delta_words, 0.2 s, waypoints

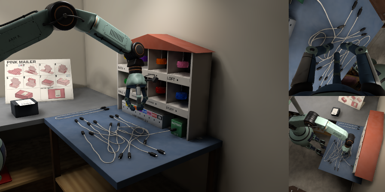R -26 318 1067, 8 94 -33, -76 -16 -63, 22, tips 0 -19 146, 17 9 147, -17 10 147. Base. Camera 454, 0 24 97, 100 -1 0

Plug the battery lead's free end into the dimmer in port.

R right 1 down 13 near 5 tipnear 4 tipright 1 close 1t500500500i500500500m501500500
